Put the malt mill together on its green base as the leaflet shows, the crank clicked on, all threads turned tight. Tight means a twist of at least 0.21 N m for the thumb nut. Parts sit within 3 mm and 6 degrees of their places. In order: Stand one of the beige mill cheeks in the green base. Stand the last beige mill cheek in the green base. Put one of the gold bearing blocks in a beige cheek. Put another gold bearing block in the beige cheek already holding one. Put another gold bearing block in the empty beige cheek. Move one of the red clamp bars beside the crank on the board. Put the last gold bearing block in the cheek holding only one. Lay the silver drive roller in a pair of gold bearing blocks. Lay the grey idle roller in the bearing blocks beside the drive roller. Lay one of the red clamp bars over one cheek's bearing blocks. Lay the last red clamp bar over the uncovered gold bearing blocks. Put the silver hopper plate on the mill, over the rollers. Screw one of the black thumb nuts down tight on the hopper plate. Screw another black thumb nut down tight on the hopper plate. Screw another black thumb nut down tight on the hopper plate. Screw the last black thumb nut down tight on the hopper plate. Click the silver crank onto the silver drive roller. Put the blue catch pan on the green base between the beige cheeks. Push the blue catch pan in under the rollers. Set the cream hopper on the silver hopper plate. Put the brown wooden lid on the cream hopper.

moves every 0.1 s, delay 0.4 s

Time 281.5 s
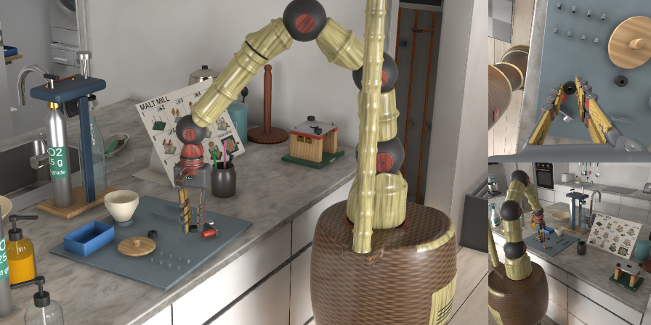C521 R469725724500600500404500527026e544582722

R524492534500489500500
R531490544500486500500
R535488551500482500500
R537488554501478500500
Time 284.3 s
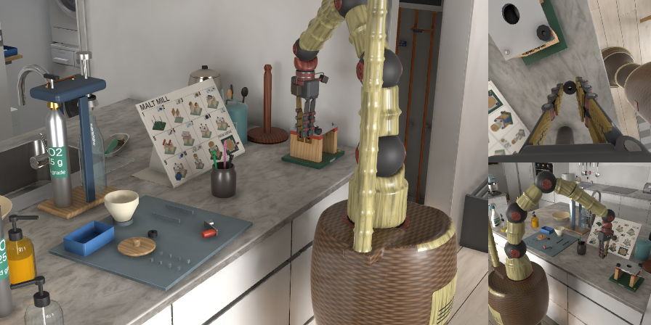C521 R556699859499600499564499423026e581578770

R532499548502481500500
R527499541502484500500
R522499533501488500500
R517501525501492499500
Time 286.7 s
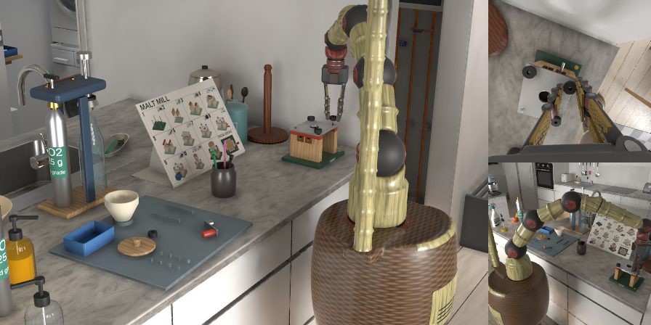C521 R585701903501600500597499478026e591600803

R500503498
R501502498
hold
hold
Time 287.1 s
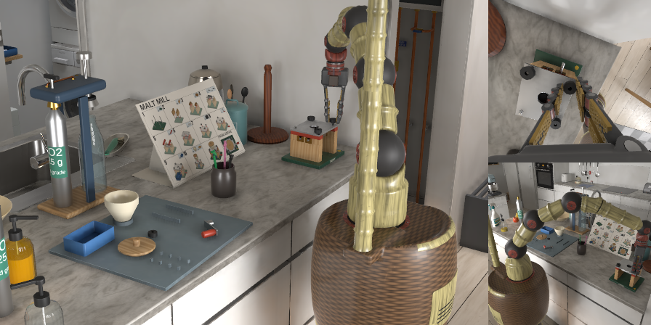C521 R585704903501600500598499478026e591601803

R501501499500525500500
R501501499500549500500
R501501499500559500500
R501501498500560500500
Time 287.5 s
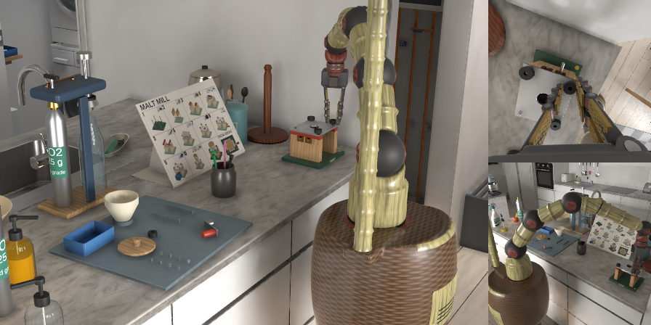C521 R585705903500600500598500478026e591601803

R501500498500561500500
R501500498500561500500
R501500498500560500500
R501500498500560499500
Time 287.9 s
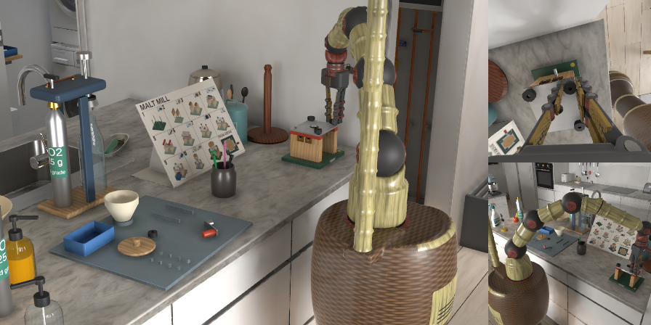C521 R585705903500600500571500429026e591601804

R501500498500560499500
R500500497500561500500
R500500497500561500500
R500500497500560500500
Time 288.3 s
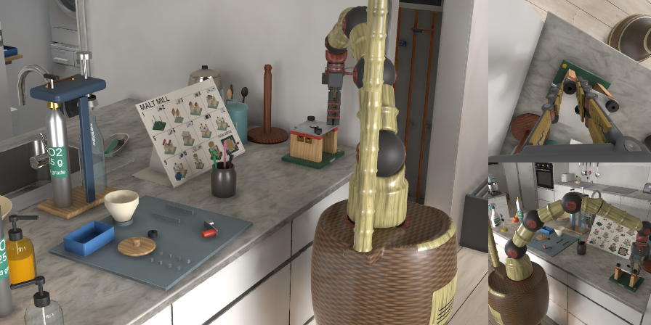C521 R585705903500600500480500402026e591601803

R500500497500560500500
R500500497500561500500
R500500497500561500500
R500500498500560500500
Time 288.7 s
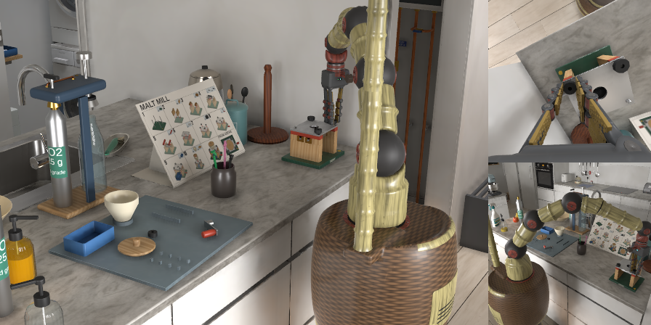C521 R585705903500600500411500454026e591601803

R499500498500560500500
R499500498500561500500
R499500498500561500500
R499500498500560500500
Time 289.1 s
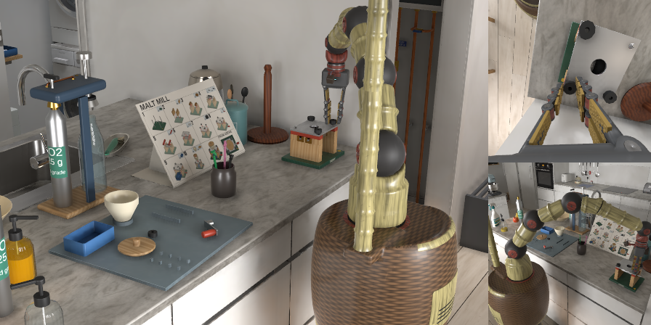C521 R585705903500600500408500539026e591601803

R499500498500560500500
R499500499500561500500
R499500499500561500500
R500500499500560500500
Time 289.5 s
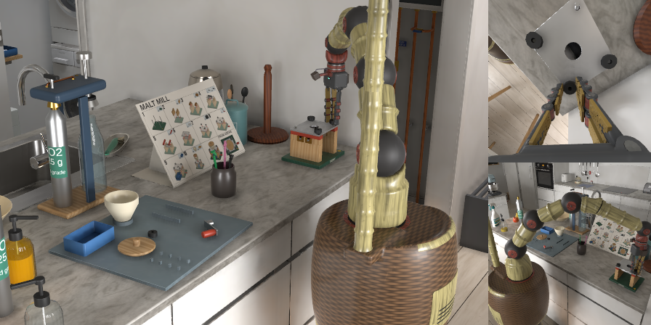C521 R585705903500600501472499596026e591601803

R500500499500560500500
R500500499500557500510
R500500499500536500500
R500499499500514500500
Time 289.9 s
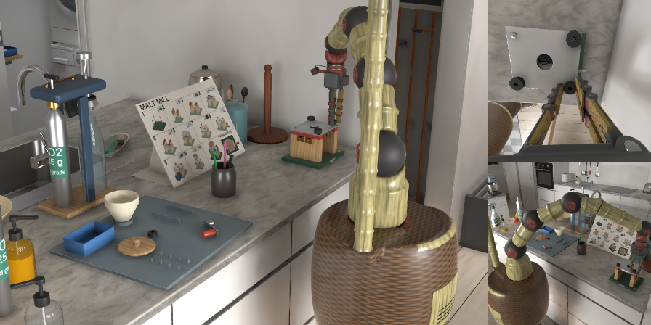C521 R585705903500600501556499583026e591601803

hold
hold
hold
R500498497500496500500
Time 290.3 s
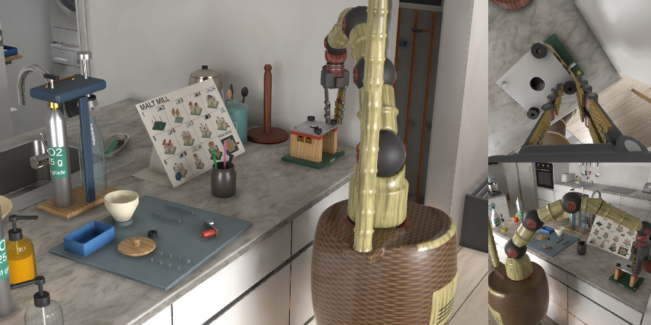C521 R585705903501600500594499534027e591601803

R500498498500475500500
R501498498500453500500
R501498499500442500500
R501498498500440500500
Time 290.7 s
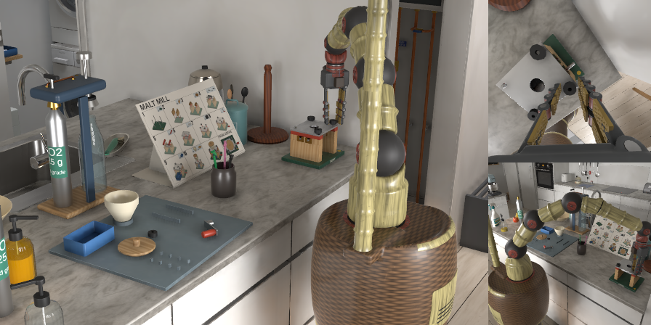C521 R585705903501600500595499532036e591601803

R500498498500440500500
R500498498500440500500
R500498498500440500500
R500498498499440500500
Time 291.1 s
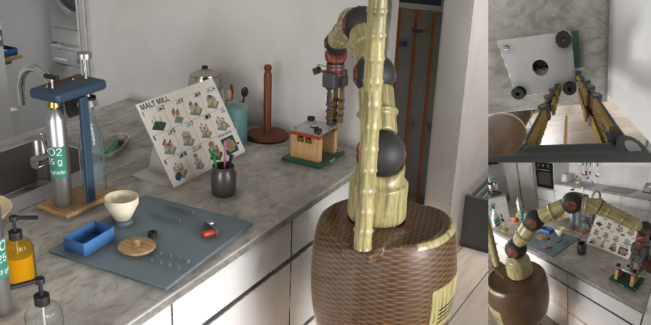C521 R585705903501600500563499578036e591601803

R500498498499441500500
R500498499500441500500
R501498499500440501500
R501498498500440500500
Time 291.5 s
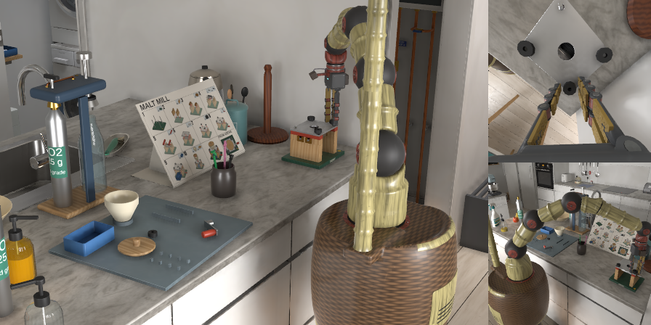C521 R585705903501600501468500595036e591601803

R501498498500440500500
R500498498500440500500
R500498498500440500500
R500498498500440500500
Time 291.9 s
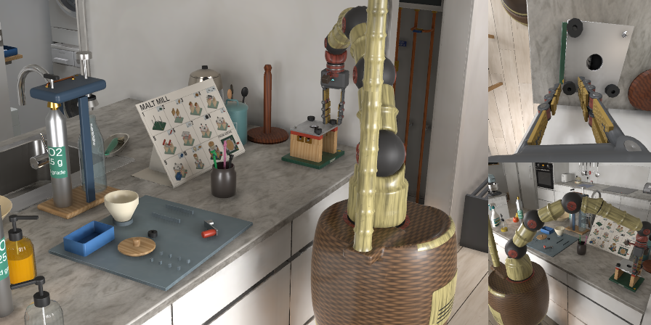C521 R585705903500600500407500536036e591601803

R500498499500440500500
R500498499500440500500
R500498498500440500500
R500498498500440500500
